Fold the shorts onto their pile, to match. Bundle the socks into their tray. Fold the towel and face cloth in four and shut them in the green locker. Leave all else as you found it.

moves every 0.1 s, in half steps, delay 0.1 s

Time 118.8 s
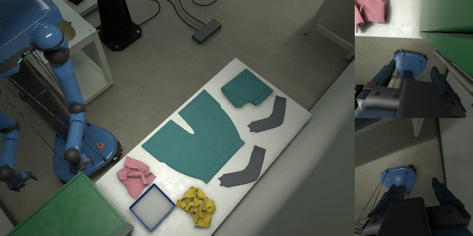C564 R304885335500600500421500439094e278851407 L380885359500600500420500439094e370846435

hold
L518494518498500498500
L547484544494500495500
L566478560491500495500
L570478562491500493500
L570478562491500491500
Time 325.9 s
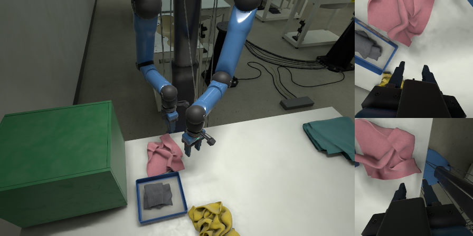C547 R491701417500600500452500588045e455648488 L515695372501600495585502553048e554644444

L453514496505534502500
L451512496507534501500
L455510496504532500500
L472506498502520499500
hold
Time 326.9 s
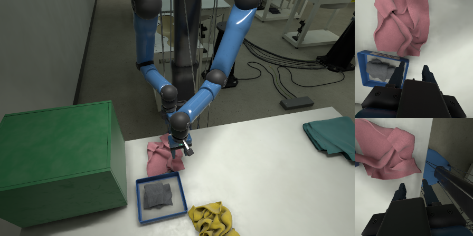C547 R491701417500600500452500588045e455648488 L504698371500600500596500526048e547638438

R500518500e500518500 L500518500e500518500
R500534500e500536500 L500534500e500536500
R500540500e500544500 L500540500e500544500
R500536500e500542500 L500536500e500540500
R500526500e500530500 L500526500e500530500
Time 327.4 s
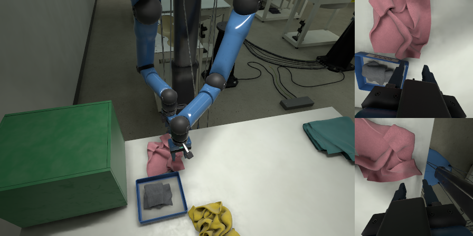C547 R491709417500600500452500588045e455657488 L504707371500600500596500526048e547647438

hold
hold
hold
hold
hold
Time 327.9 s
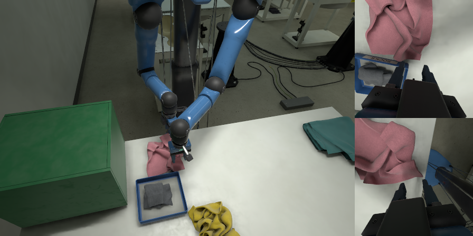C547 R491711417500600500452500588045e455658488 L504708371500600500596500526048e547648438

R500512500500502500500 L500516500501502502497
R501526497500504500500 L498530501
R501534497500508500500 L498540501
R501536497500510500500 L496544500
R500538496500510500500 L496548502500502500500
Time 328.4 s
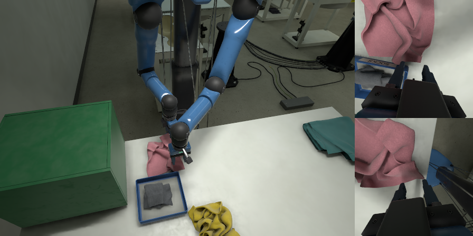C547 R492717416500600500456500590045e455658487 L504715371500600501597500526044e547648437

R500538496500508500500 L496546502
R501534497500508500500 L497540499498502501500
R501528497500506500500 L498532501
R499516498500504500500 L499518503
R500504500 L500506500
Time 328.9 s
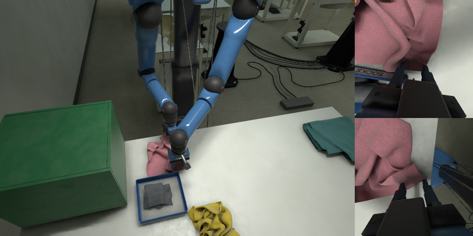C547 R492726415500600500463500593045e456659486 L503726371500600500597500524045e545646436

hold
hold
hold
R500502500 L500502500
R500504500
R500504500 L500502500
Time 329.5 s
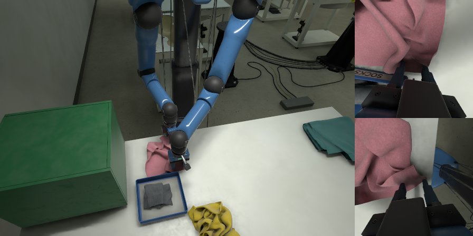C547 R492726415500600500463500593045e456659486 L503727371499600500597501524045e545646436

L500502500
R500502500 L500504500
R500504500
L501502502
R500502500 L501504502
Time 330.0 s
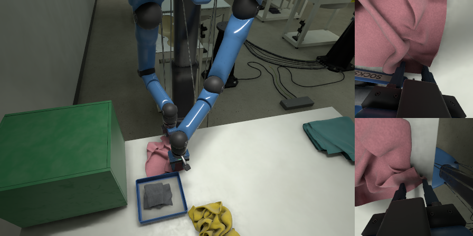C547 R492727415500600500463500593045e456659486 L503728371499600500597501524045e545646435

hold
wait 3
R500500500500500500493 L500500500500500500493
R500502500 L500502500
R500504500 L500504500
R500504500500500500504 L500504500500500500504
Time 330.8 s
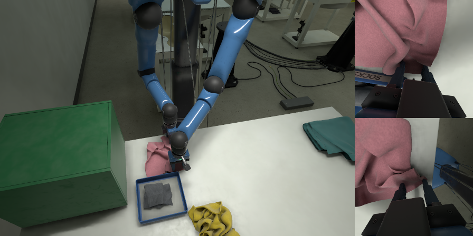C547 R492728415500600500463500593045e456659486 L503728371499600500597501524041e545646435

L500504500
hold
R500504500502500499494 L498506501500500500494
L497506499
R501504497500500500490 L497504499500500500490
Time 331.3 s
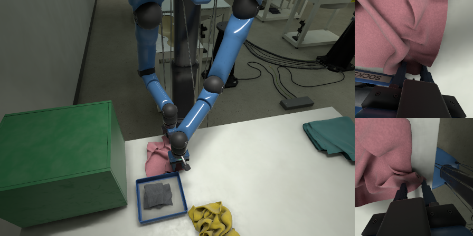C547 R492728415500600500463500593039e457659486 L503728371499600500597501524039e545645435

R502504495500500500490 L496504500502500499490
R502504495502500499490 L496506500502500499490
R501506497502500499490
R501506497503500501490 L496506502500500500490
L496506500
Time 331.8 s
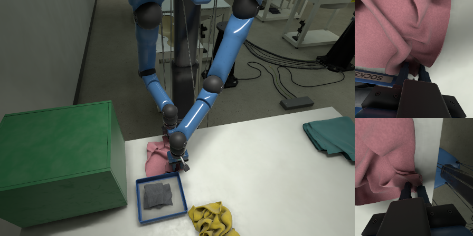C547 R492728414500600499463501593015e457660485 L502728371500600500597500524029e544644434

R499504498502500499494 L496506500
R501506497 L496506500500500500491
R501506497500500500495 L496506500500500500491
R501506497500500500495 L496506500500500500494
R501506497 L496506500500500500494
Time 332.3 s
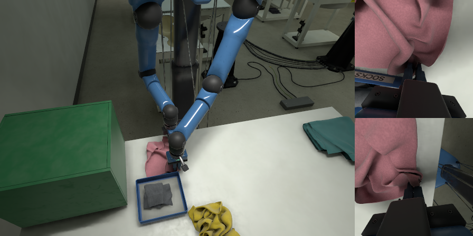C547 R493728413500600499463501593005e457660484 L501728371500600500597500524007e543643433

R500506496 L497506499
R500506496 L497506499
hold
L500506500500500500490
hold
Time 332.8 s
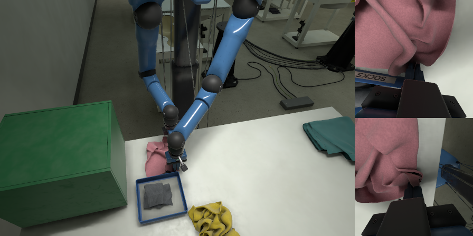C547 R493728413500600500463500593005e458660484 L500728371500600500597500524005e542643433

hold
hold
R499500498 L500502500
R499486498e501484497 L500490500e499480498
R499470498e501466497 L500472500e499462498
R502456499e501458497 L500454500e500456500
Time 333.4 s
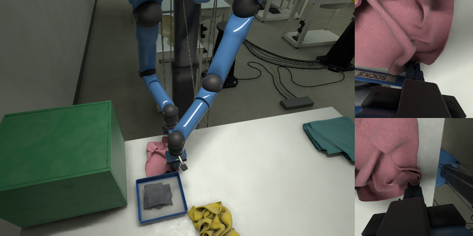C547 R493723412500600500463500593005e458656484 L500724370500600500597500524005e542639433

R501450502e499458498 L502448504e504462503
R501452502e500458500 L502452504e503460501
R500462500e501460497 L501464502e498454496
R500480500e501468497 L500478500e496458491
Le497482495
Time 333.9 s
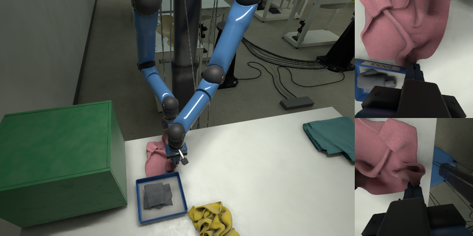C547 R493713413500600500463500593005e458645484 L500714371500600500597500524005e542628433

hold
R500498500
L500498500
hold
hold
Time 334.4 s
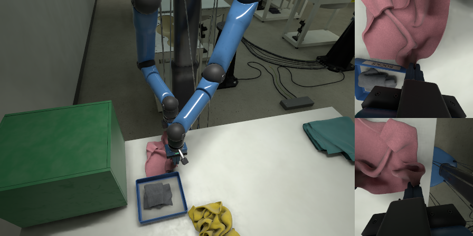C547 R493713413500600500463500593005e458645484 L500714371500600500597500524005e542628433

R503490496498492501500 L517490498498492501500
R505482493496484500500 L534482496496484500500
R510478493494480501500 L541480497496482500500
R510476493494480501500 L541476497496482500500
R509476491494480501500 L542474499493480499500
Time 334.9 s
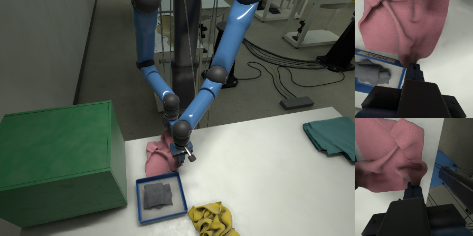C547 R494709411500600496451504587005e457645484 L508709370499600496593502537005e549634439

R510474488494478501500 L542474499493478499500
R511472486493476499500 L544474498493478499500
R510470484493476499500 L546470497493478499500
R512468483491476500500 L548468498493476499500
R513464480491474500500 L552466501493474499500
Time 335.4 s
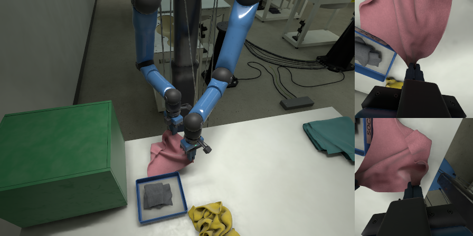C547 R497701407502599489433510574005e456645483 L521701370501599489583505555005e557640447

R513462478490472503500 L553464503492472502500
R513462476488472504500 L555462502492470502500
R513458473488472504500 L553460503490470503500
R515456468489470505500 L553460503491470504500
R514452462487470506500 L555458504489470505500
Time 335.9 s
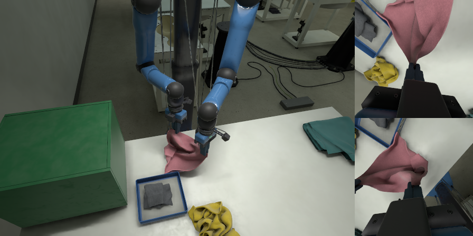C547 R501690399503598479415513551005e458646478 L535691370503598481565513575004e564645455

R515452459487470504500 L557454503489468505500
R517450458487470504500 L556454505489468505500
R519448457487470504500 L555454506489468505500
R517448458487470506500 L552452505490468503500
R517450458487470506500 L549452504490468503500
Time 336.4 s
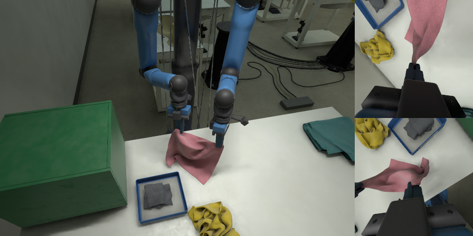C547 R506674387506594467403514520005e463648470 L552676372505596471536525590004e569647461

R518450460487472506500 L546450506489470505500
R519450462487476509500 L544452507488472508500
R518452464487478509500 L539452507487474509500
R519454466488478508500 L537452506486476507500
R520456468488478508500 L535454507487478506500
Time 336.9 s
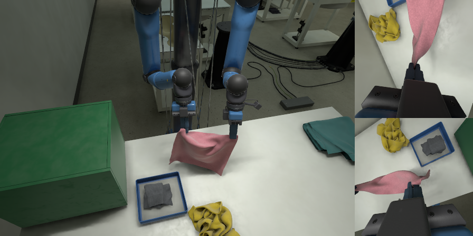C547 R511661376508591458400507496005e470649459 L564663374507592461510538592004e572648465

R518456469489478510500 L532454506487478506500
R516458470490480507500 L530454505487480506500
R517460471490482507500 L528456506487480506500
R517462471490482507500 L526460507490482507500
R518462473492484506500 L524460508490482507500
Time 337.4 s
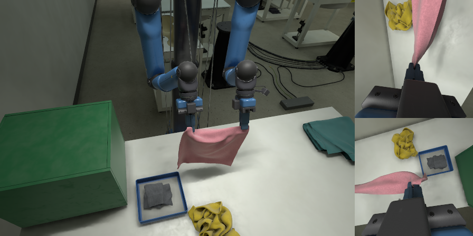C547 R516650368510587452403499478005e476649450 L571651376509588453491548587004e574648466

R516464474492484506500 L523460506489482505500
R513468478492484506500 L521464505491484504500
R506480486 L513478504
R500492496
hold
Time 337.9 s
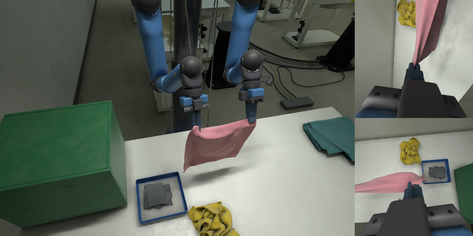C547 R519644364512585449405495469005e480648444 L575644377510585449482552583004e574648466

hold
hold
hold
L504500500500498500500
hold
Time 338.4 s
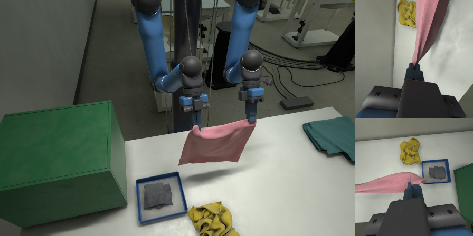C547 R519644364512585449405495469005e480648444 L575644377510585449481552583004e574648466

B500501500
B499506500
B498513500
L505500502 B497522500
B496530500
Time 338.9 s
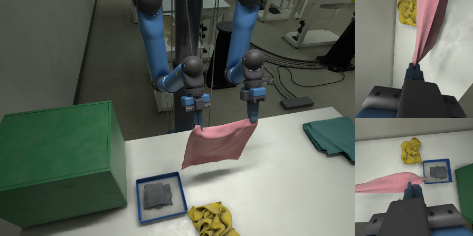C547 R523644366512585449405495469005e485648445 L579644378511585449481552583004e579648467

B496537500
B495542500
B494546500
B493549500
B493551500
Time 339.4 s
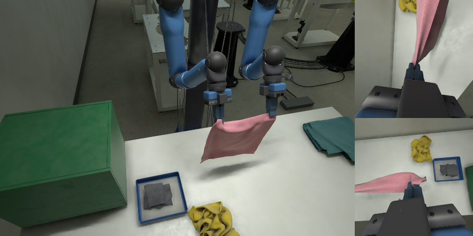C547 R547644374512585449405495469005e508648454 L603644387510585449481552583004e602648476

B493551500
B494550500
B494548500
B494544500
B495539500
